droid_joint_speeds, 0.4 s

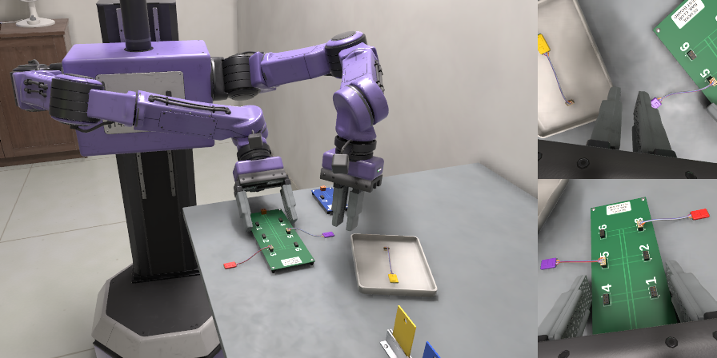R joints 102 -22 76 73 26 93 70, 501 234 21, 77 8 -63, 11 -99 0, 79. L joints 123 55 57 82 81 95 -54, 581 354 59, 13 -8 -99, -72 -69 -4, 17. Torso joints 562. Camera 1236 74 519, -86 18 -48, 20 98 1

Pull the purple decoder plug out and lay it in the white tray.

[0.00, 0.00, 0.00, 0.00, 0.00, 0.00, 0.00, 0.26, 0.04, -0.18, -0.02, 0.16, 0.03, 0.12, -0.48, 0.82, 0.000]
